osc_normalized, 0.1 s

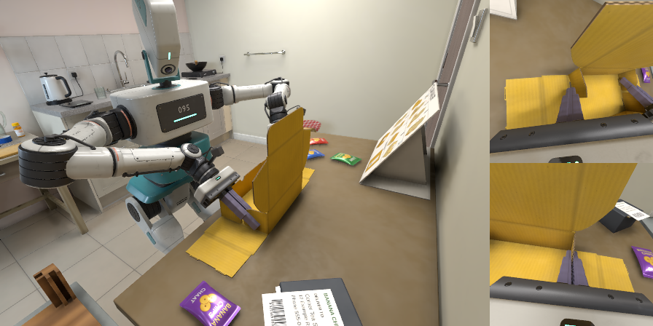R 544 -129 27, 81 8 -58, 10 -100 0, 2. L 501 115 44, 42 -40 -81, 8 -87 48, 0. Camera 849 -502 451, -58 67 -45, 78 63 -7

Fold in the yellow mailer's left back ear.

[0.000, 0.000, 0.000, 0.000, 0.000, 0.000, 1.00, -0.088, 0.111, 0.004, 0.061, 0.079, -0.035, 1.00]
